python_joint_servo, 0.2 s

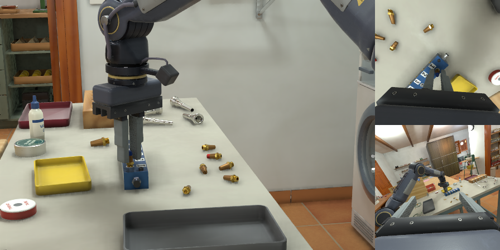R joints -18 -8 -23 133 76 63 66, 338 -66 341, 31 95 -7, 92 -32 -22, 110. L joints 5 52 -44 62 18 63 -6, 552 475 53, 3 2 -100, -54 84 0, 16. Torso joints 513. Camera -445 599 353, 95 -21 -25, -22 -97 -2
right.servo_j([-0.321, -0.141, -0.409, 2.328, 1.324, 1.107, 1.151])
right.gripper.move(0.110)
left.servo_j([0.087, 0.905, -0.767, 1.085, 0.322, 1.092, -0.111])
left.gripper.move(0.016)
torso.move(0.513)

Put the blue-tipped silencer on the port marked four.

left.servo_j([0.132, 0.875, -0.660, 1.088, 0.226, 1.073, -0.560])
